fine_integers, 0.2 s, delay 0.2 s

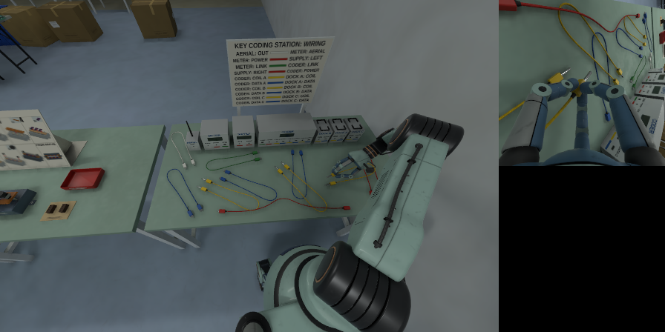R 369 -299 76, -11 73 -67, 81 46 36, 7, tips 0 -14 146, 4 3 142, -13 8 146. Base. Head -11 56. Camera 39 197 767, 54 -11 -83, -19 -98 0
36874,-29900,7559,-11017,-22593,-9155,717,0,-1446,14607,378,262,14203,-1339,820,14596,0,0,0,-1962,9828

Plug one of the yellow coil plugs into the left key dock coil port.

41760,-30894,9678,-17128,-19892,-11435,0,-100,268,13709,-133,-33,13916,362,-1086,13186,-3,-1,0,-1959,9828
